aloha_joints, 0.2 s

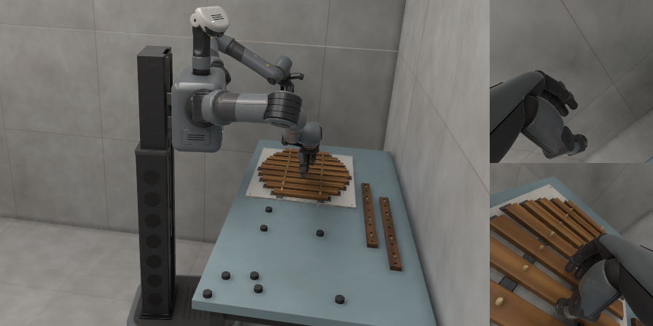R joints 93 64 -106 131 79 -21 7, 434 1 63, 1 4 -100, 16 99 4, 41, tips 16 18 123, 26 75 125, 6 75 125, -13 40 64. L joints 54 128 -75 130 64 -68 107, 408 563 168, 0 0 -100, -26 -97 0, 40, tips 17 -18 124, 26 -75 124, 6 -75 125, -13 -40 66. Torso joints 594. Base. Camera 187 -1777 814, 1 93 -38, 100 0 4
[0.948, 2.226, -1.306, 2.274, 1.122, -1.194, 1.870, 0.42, 0.017, -0.018, 0.124, 0.026, -0.075, 0.124, 0.006, -0.075, 0.125, -0.013, -0.040, 0.066, 1.615, 1.122, -1.854, 2.283, 1.370, -0.375, 0.126, 0.43, 0.016, 0.018, 0.123, 0.026, 0.075, 0.125, 0.006, 0.075, 0.125, -0.013, 0.040, 0.064, 0.594, 0.000, 0.000, 0.000]

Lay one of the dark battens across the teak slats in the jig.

[0.948, 2.226, -1.306, 2.273, 1.122, -1.194, 1.870, 0.41, 0.016, -0.018, 0.124, 0.026, -0.075, 0.124, 0.006, -0.076, 0.125, -0.013, -0.040, 0.067, 1.615, 1.120, -1.854, 2.281, 1.372, -0.375, 0.124, 0.42, 0.016, 0.018, 0.123, 0.026, 0.076, 0.125, 0.006, 0.075, 0.125, -0.013, 0.040, 0.066, 0.594, 0.000, 0.000, 0.000]
